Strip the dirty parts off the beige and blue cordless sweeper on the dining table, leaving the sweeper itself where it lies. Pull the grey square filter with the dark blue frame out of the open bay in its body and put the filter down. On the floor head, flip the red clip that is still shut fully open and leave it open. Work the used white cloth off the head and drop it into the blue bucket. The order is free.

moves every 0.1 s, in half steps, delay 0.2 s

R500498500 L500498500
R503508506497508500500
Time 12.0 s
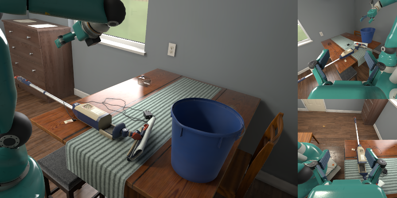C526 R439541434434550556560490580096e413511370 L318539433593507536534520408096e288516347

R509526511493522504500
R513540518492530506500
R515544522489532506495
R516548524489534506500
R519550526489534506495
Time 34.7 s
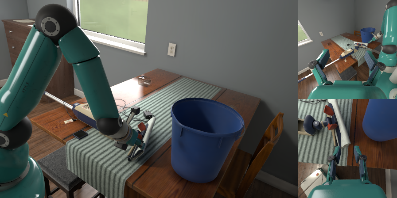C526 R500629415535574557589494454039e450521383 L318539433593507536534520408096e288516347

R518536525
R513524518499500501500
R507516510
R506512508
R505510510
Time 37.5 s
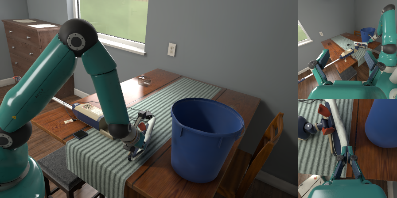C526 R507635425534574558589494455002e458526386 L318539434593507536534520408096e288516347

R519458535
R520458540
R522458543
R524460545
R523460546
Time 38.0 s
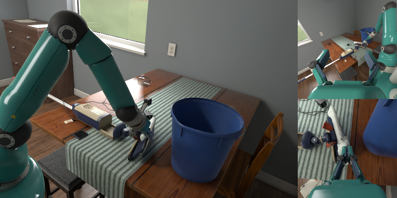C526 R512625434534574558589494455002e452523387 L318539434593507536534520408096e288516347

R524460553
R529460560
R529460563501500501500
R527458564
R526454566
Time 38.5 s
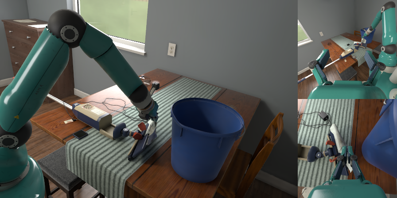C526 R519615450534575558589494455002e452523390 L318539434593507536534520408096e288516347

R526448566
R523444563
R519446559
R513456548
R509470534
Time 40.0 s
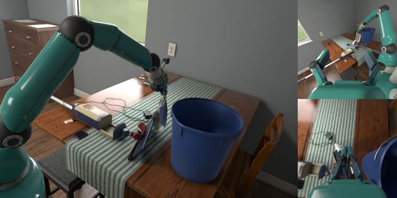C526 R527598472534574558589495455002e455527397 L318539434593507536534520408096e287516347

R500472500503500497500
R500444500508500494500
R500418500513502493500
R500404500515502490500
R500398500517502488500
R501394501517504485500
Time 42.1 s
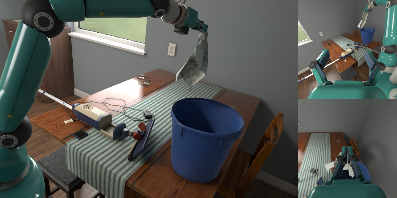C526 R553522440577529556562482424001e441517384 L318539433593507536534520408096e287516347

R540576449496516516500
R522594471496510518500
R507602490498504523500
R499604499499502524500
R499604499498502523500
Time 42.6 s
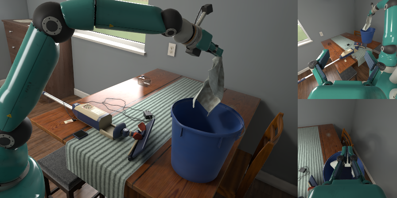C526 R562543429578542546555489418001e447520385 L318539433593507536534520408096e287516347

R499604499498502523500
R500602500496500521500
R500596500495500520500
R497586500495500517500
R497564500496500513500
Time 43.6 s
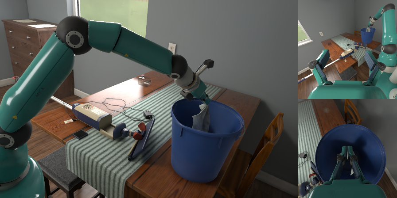C526 R561583428563564543556500417001e457526387 L318539433593507536534520408096e288516347

hold
hold
hold
hold
R500498500500502500539
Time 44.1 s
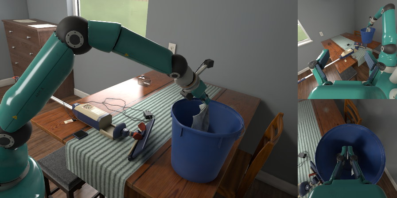C526 R561583428563564543556500417001e457526387 L318539433593507536534520408096e288516347

hold
hold
hold
hold
hold
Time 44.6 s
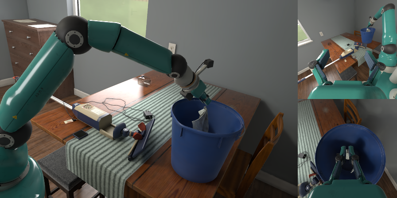C526 R561583429563564543556500417018e457526388 L318539433593507536534520408096e288516347

hold
hold
R499496499500500500510
R487486490
R471472481500500500528
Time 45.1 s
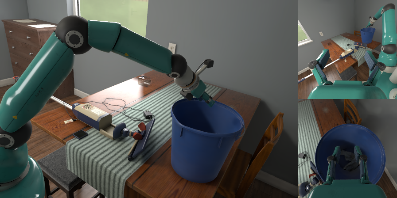C526 R561583428564564543556500417041e457526387 L318539434593507536534520408096e288516347

R457456470
R447446463500500500537
R445446462
R448450465501500501520
R460462473
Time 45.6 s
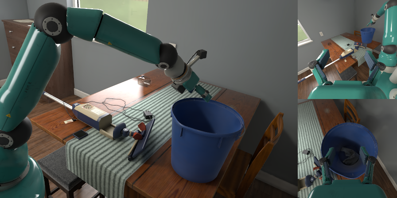C526 R548570419564564543556500417085e443518384 L318539433593507536534520408096e288516347

R474474481499498501500
R487486490
hold
hold
hold
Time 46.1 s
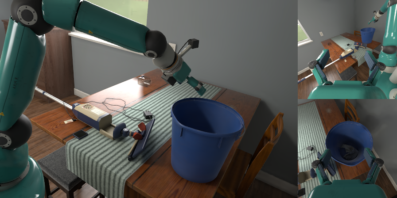C526 R543566416563564543556500417090e436515383 L318539433593507536534520408096e288516347

hold
hold
hold
hold
hold
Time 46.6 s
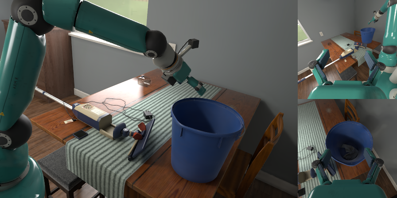C526 R543566416563564543556500417090e436515383 L318539433593507536534520408096e288516347

hold
hold
hold
hold
hold
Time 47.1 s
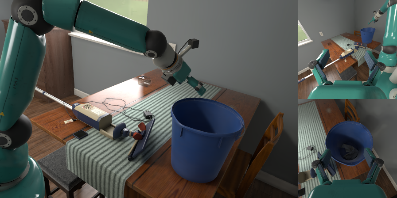C526 R543566416563564543556500417090e436515383 L318539433593507536534520408096e288516347

done
